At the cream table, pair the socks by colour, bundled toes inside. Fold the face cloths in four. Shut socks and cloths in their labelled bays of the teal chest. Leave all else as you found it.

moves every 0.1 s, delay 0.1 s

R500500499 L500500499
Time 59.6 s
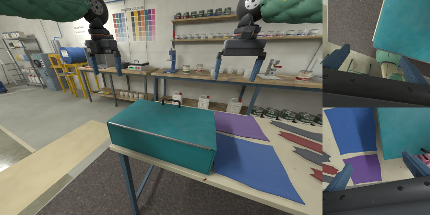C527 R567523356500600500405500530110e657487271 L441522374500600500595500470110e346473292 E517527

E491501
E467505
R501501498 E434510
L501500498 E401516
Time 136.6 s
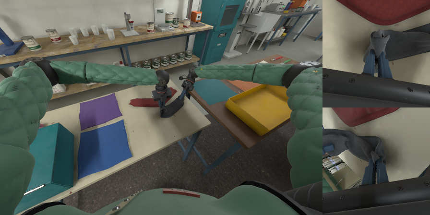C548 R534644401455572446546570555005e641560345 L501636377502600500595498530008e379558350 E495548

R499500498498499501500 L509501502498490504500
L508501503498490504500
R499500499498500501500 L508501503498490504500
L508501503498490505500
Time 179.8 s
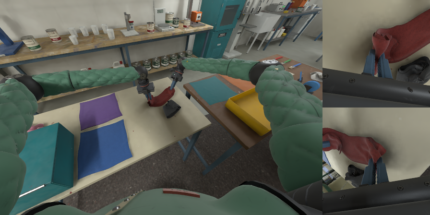C548 R519644430461579453551562560005e615566360 L478642401517599501599483503008e361568338 E495548

R500500499497500503500 L508490503499491505500
R500500499497500502500 L510491503500490505500e518489513
R500500499497500502500 L510493503500490505500e519490513
R499500499497500503500 L511494503499490505500
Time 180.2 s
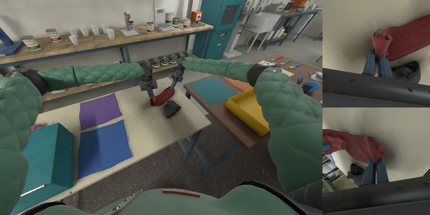C548 R519644430458575449548566557005e614568360 L481638402510600501598490516008e366564342 E495548

R499501499497500503500 L510497503499490505500
R499501499498500502500 L509499503499490505500
R499499499498500501500 L509500503498490505500
R499499498498500501500 L509500503498490505500
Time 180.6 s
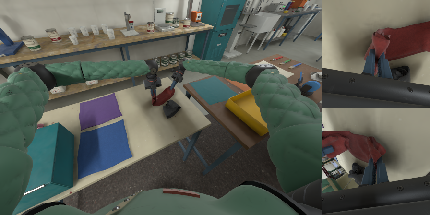C548 R519644430455571446546570555005e614570360 L486636404502600501595498530008e374561347 E495548

R500500499498500501500 L509501503498490504500
R500501499499500501500 L510501502498490504500
R499500499499500502500 L509501503498490505500
R499500499498500502500 L509501503498490505500
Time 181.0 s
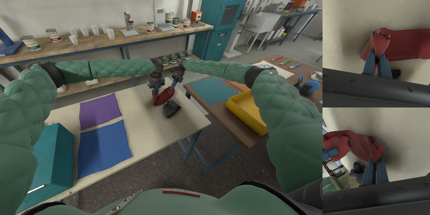C548 R519644430454569445545572553005e613571360 L490636406496600497590505544008e381561351 E495548

L509501503498490504500
R499500498499500501500 L509501503498490504500
R499500498499500501500 L509502503498490504500e521498508
L510503503497491504500e523501508
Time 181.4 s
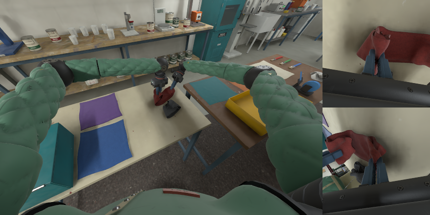C548 R519644430453567443543574552005e613572360 L494637407490599493582513556008e389561354 E495548

L511505503497490504500e523506507
L510507503497490504500e524509507
L510509504497490503500e522507506
L510509503498491503500
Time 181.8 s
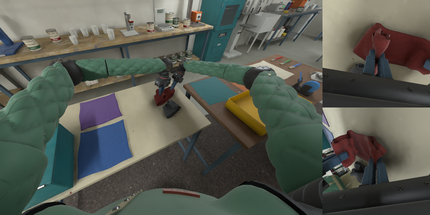C548 R519645430452567443543575551005e612572360 L498639409485598486572520567008e398562357 E495548

L508508503498493503500
L506506501498494502500
L503505501499496501500
L502503500500498500500
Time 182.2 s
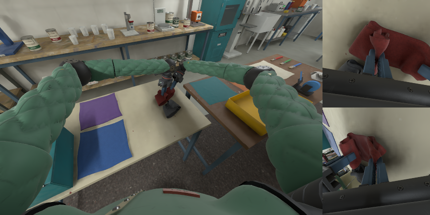C548 R519644430452567443543575551005e612572360 L502642411483597481563525573008e405564358 E495548

hold
hold
hold
L499502499500500500509
L499503499500500500519
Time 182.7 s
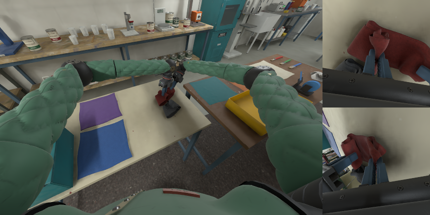C548 R519644430452567443543575551005e612572360 L503643411483597480562526574008e406564359 E495548

L499503499
hold
hold
hold
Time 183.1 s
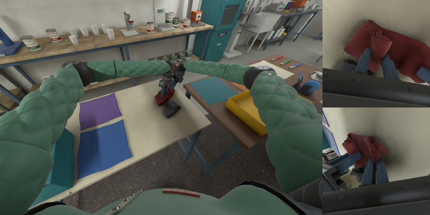C548 R519644430452567443543575551005e612572360 L503644411483597480562526574027e406565358 E495548

hold
hold
L498500499
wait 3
L501499501501500499500
L503497503502500498500
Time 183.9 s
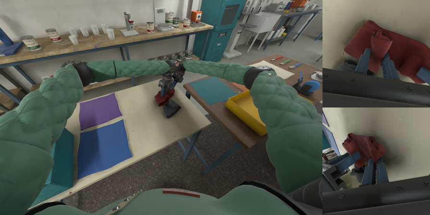C548 R519644430452567443543575551005e612572360 L503643411483597480562526574027e405565358 E495548

L505494505504499496500
L506491506506500495503
L505488505507500494500
L503485503508501494504
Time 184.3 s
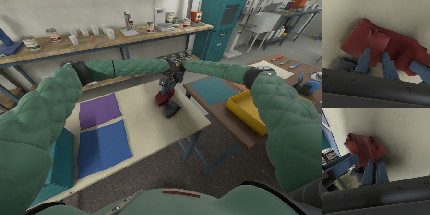C548 R519644430452567443543575551005e612572360 L505640414489599487563517576027e404564358 E495548

L500481500507503494500
L498477496505505495503e486488497
L496477494504505496500
L494477493504505496500
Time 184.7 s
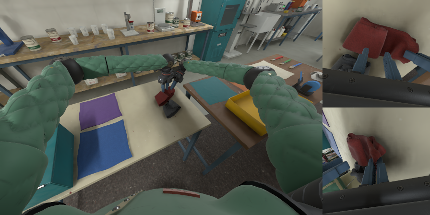C548 R519644430452567443543575551005e612572360 L505632414496600496567505574034e398560357 E495548

L490478492503506497500
L484480492501507499505
L478482491500508499500
L470483490500508499500
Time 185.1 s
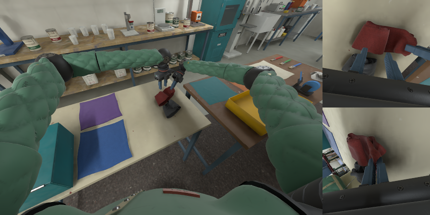C548 R519644430452567443543575551005e612572360 L501623411500600500574501567039e390556355 E495548

L463483488500508500500e469489487
Re493499503 L460484486500508500505
L458484485500508500500
L457485485499508500500
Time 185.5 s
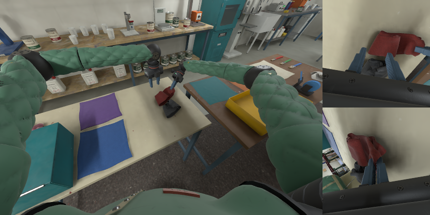C548 R519644430452567443543575551005e612572360 L486616406500600500582500558044e376551349 E495548

L459487485499508501500
L461487485500508500500
L463487484500508500500
L464488484499508500500
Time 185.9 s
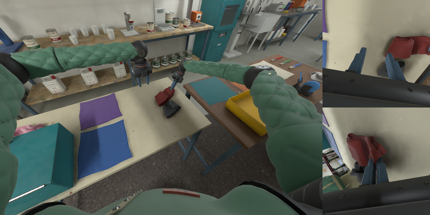C548 R519645430452567443543575551005e612572360 L469610400500600500588500548044e361549339 E495548

L464488484499509501500e472493478
L463489483500509500500e472493476
L463489483500509500500e471495474
L462489482500508500500e472497473
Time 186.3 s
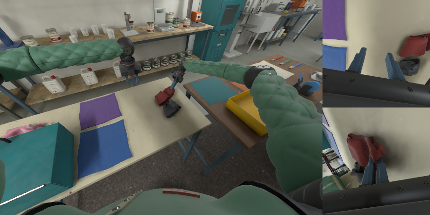C548 R519644430452567443543574551005e612571360 L453604394500600500593500536044e348545329 E495548

L464490482500508500500e475497474
L463492482499508500500e474499472
R500500499 L466492483499508501500e477499474
L470493484500507501500e480498476
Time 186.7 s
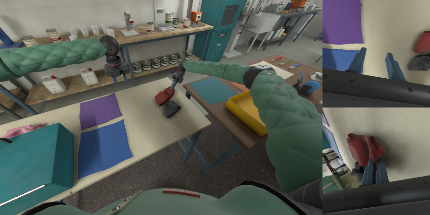C548 R519645430452567443543575551005e612572360 L438601387500600500597500524044e335545317 E495548

L479496488500505500500
L485497492500503500500
L493500495
hold
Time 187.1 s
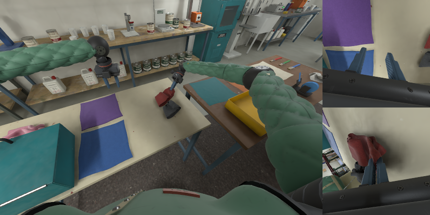C548 R519646430452567443543574551005e612572360 L429601383500600500598500518044e328545308 E495548

hold
hold
L500500499
hold
L501500499
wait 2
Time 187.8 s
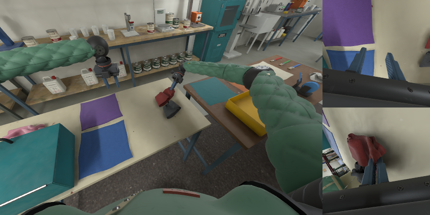C548 R519646430452567443543574551005e612572360 L429600382500600500598500518044e328545307 E495548

hold
R500499499501500499500
R500497498503500497500
R500495498506500496500
R499493498507500495500
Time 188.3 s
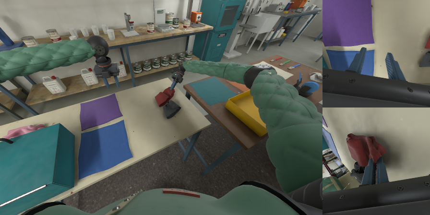C548 R519645430454570445545572553005e613571360 L429600382500600500598500518044e328545307 E495548

R499492498509500493500
R498492497510500492500
R498492496510500491500
R498493496510500491500
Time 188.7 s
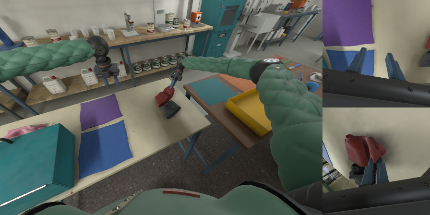C548 R518642429462581455552559562005e616564360 L429600382500600500598500518044e328545307 E495548

R497493496511500491500
R497494495511500491500
R496494494510501492500
R495493494510501492500
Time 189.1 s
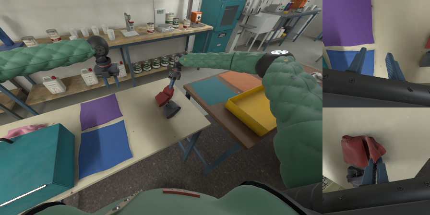C548 R517639427473591468559542570005e618556360 L429600383500600500598500518044e328545307 E495548

R495494493511500491500
R494494492511500491500
R494496491510501491500
R494496491510501491500e490479504
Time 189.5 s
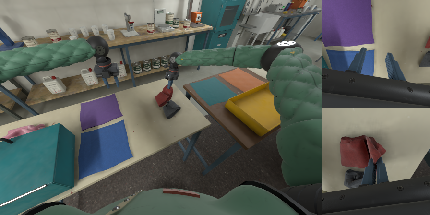C548 R514636425485597483563523574005e618547360 L429600383500600500598500518044e328545308 E495548

R494497492511500491500
R493499492511500491500
R494501491510501491500
R494501492510501491500
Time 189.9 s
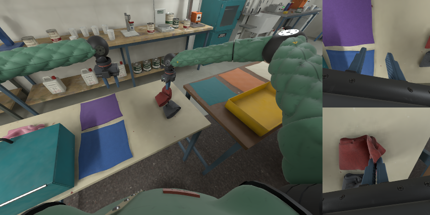C548 R511636421498600498566503575005e615539361 L429600383500600500598500518044e328545308 E495548

R493501491510500491500
R493501491510500491500
R493502490510501491500
R493502490510501491500
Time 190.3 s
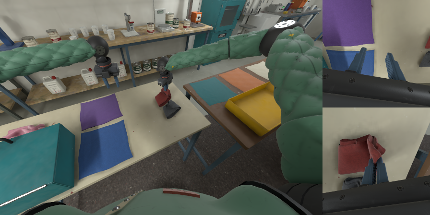C548 R508636418511599512565484574005e609533363 L429600383500600500598500518044e328545308 E495548

R494502491511501491500
R494503491510500491500
R493504491509500491500
R493504492509501492500
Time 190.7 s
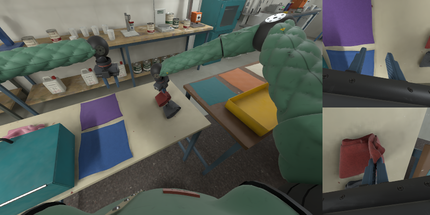C548 R505637415523594526563465570005e600528366 L429600383500600500598500518044e328545308 E495548

R493506491509501492500
R494507491509501492500e470497507
R494507492508501493500
R494506493507500494500
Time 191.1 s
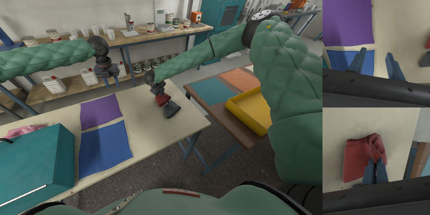C548 R502640411534586537559450563004e589527368 L429600383500600500598500518044e328545308 E495548

R497506494506500495500
R498504496504500496500
R500502498502500498500
hold
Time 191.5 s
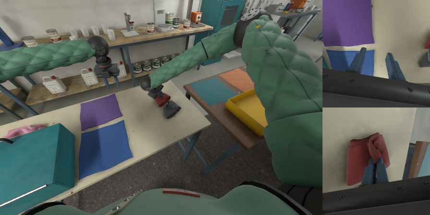C548 R500642410540581543555441560004e582526370 L429601383500600500598500518044e328545308 E495548

R501500499
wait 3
R502501499
R503501499
hold
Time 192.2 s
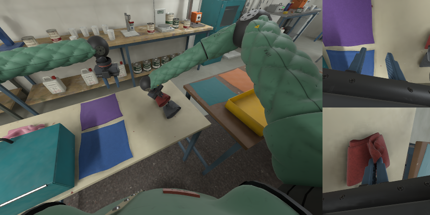C548 R500642410540581543555441559004e581526370 L429600383500600500598500518044e328545308 E495548

hold
hold
R498502498500501500510
R497503496500501500519
R498503497
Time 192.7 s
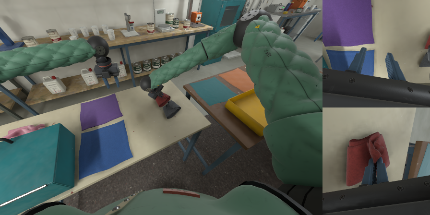C548 R500642409540581543555441559004e581527370 L429600383500600500598500518044e328545308 E495548

R500501499
hold
hold
R501500499
hold
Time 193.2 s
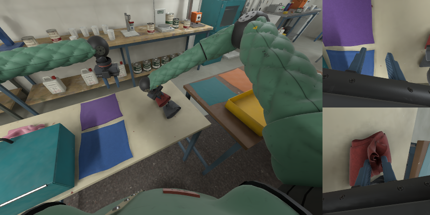C548 R499643409540581543555441559023e580527370 L429600383500600500598500518044e328545308 E495548

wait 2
R500500498499500502500
R500500497497500503500
R499500496494500505500
R497500495492500508500
R495500494491500510500
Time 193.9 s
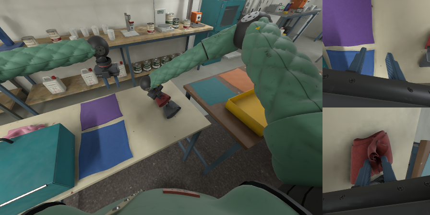C548 R499642408537584539558446562023e583528370 L429600383500600500598500518044e328545308 E495548

R495501492489500510500
R493501491489499511500
R493502490488500511500
R492502489488500511500e517512497
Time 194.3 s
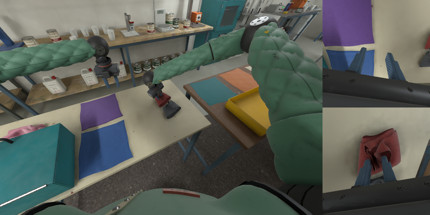C548 R496642405524594526564465568023e592532369 L429600383500600500598500518044e328545308 E495548

R491502489489500511500
R491502489489500511500
R492500489489499510505
R493494490492496507500
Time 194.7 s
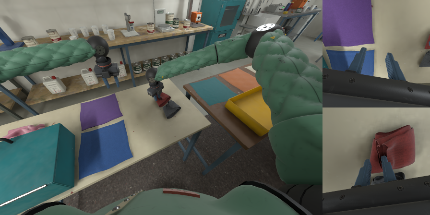C548 R492643401509599509568487572023e599537367 L429600383500600500598500518044e328545308 E495548

R494486493496494504507
R495478494498493502500
R496473494499492501500
R497474494499490501500
